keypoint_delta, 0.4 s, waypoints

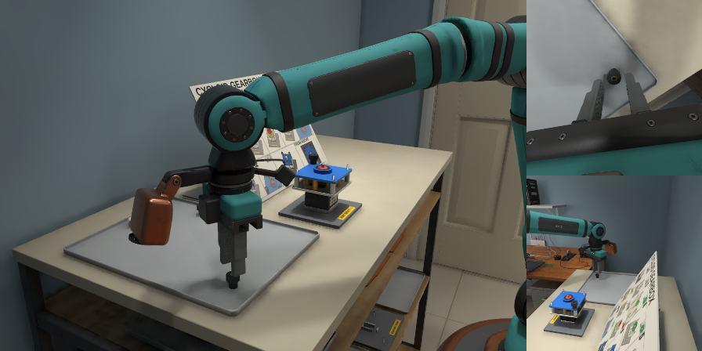R -49 349 620, 0 100 0, 48 0 -88, 31. Base. Camera 399, 0 32 95, 100 0 0

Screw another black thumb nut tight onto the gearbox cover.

R499524500501499501501499501 B500500500
